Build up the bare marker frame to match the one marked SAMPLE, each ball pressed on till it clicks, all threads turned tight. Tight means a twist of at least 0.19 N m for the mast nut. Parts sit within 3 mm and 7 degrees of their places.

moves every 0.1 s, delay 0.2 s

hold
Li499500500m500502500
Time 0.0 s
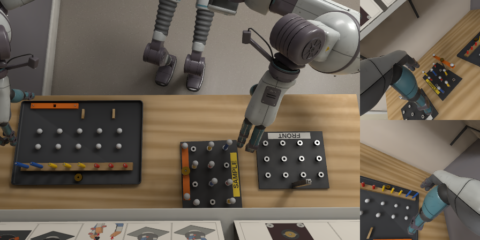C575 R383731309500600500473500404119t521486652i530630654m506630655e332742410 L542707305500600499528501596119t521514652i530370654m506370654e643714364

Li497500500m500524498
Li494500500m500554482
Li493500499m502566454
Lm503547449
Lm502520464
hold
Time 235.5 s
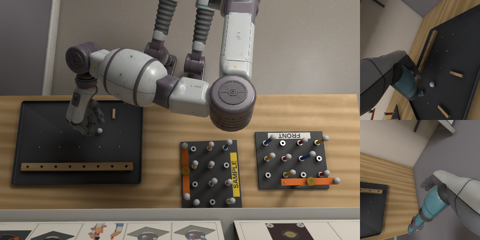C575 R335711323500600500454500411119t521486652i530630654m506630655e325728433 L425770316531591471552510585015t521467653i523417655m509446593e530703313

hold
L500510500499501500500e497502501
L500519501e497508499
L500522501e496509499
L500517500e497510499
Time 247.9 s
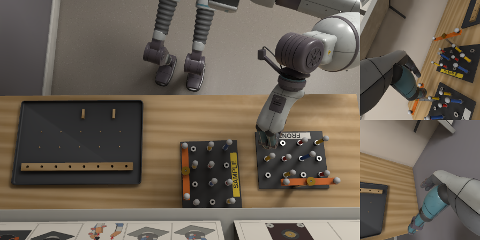C575 R335711323500600500454500411119t521486652i530630654m506630655e325728433 L562725298530590470553511584024t521473654i522411655m508446593e655721386

hold
hold
hold
hold
hold
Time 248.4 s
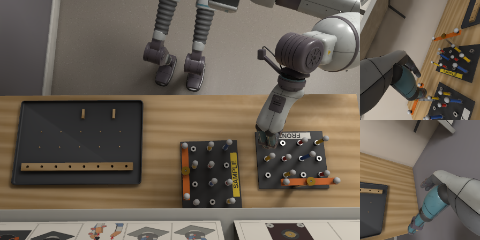C575 R335711323500600500454500411119t521486652i530630654m506630655e325728433 L562725298530591470553510584024t521473654i522411655m508446593e655720386

hold
hold
hold
hold
hold
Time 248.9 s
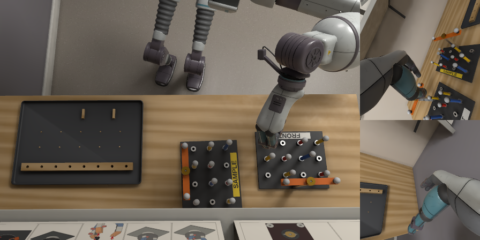C575 R335711323500600500454500411119t521486652i530630654m506630655e325728433 L562725298530591470553510584024t521473654i522411655m508446593e655720386

done
